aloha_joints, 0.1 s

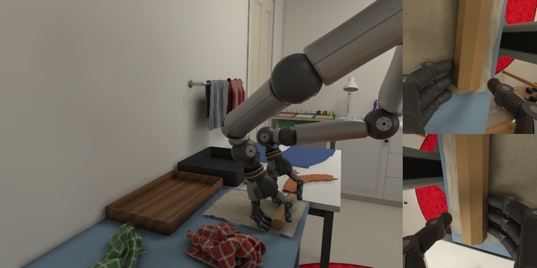R joints 10 -10 -3 74 5 -108 3, 416 -112 33, -42 14 -90, 91 0 -42, 48, tips 0 -34 145, 23 32 147, 0 32 147, -23 31 147. L joints 57 11 -93 52 -76 2 132, 425 69 34, -42 -13 -90, -91 -1 42, 48, tips 0 33 145, 23 -32 147, 0 -32 146, -23 -32 146. Torso joints 901. Camera 283 869 448, 43 -88 -19, -90 -44 0
[0.997, 0.190, -1.622, 0.911, -1.333, 0.038, 2.298, 0.38, 0.000, 0.033, 0.145, 0.023, -0.032, 0.147, 0.000, -0.032, 0.146, -0.023, -0.032, 0.146, 0.167, -0.170, -0.049, 1.300, 0.092, -1.893, 0.046, 0.38, 0.000, -0.034, 0.145, 0.023, 0.032, 0.147, 0.000, 0.032, 0.147, -0.023, 0.031, 0.147, 0.901]

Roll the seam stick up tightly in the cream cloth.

[1.014, 0.225, -1.668, 0.998, -1.277, 0.039, 2.351, 0.39, 0.000, 0.034, 0.145, 0.023, -0.032, 0.147, 0.000, -0.032, 0.147, -0.023, -0.032, 0.146, 0.142, -0.169, -0.050, 1.339, 0.089, -1.873, 0.040, 0.39, 0.000, -0.033, 0.145, 0.023, 0.032, 0.146, 0.000, 0.032, 0.147, -0.023, 0.034, 0.147, 0.901]
